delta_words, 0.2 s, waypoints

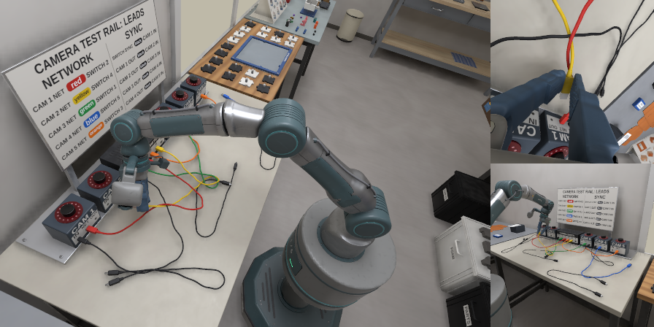R -176 746 445, 10 93 -35, 14 -36 -92, 13. Base. Camera 842, 13 74 66, 99 -17 0

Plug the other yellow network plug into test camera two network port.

R left 31 down 5 away 20 cw 17 close 7 B500500500
